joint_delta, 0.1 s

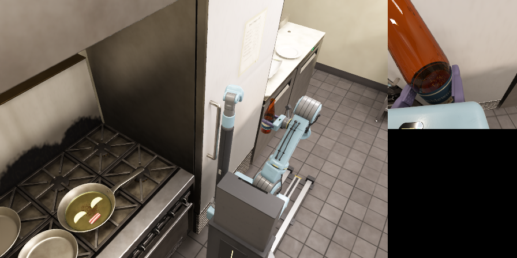R joints 11 25 12 131 60 101 -6, 448 182 251, 7 100 -1, 100 -7 0, 58. Torso joints 512. Base. Camera -890 -225 1435, 59 41 -70, 57 -82 1

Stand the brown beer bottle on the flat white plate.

R501499500500499501502490 B502500500
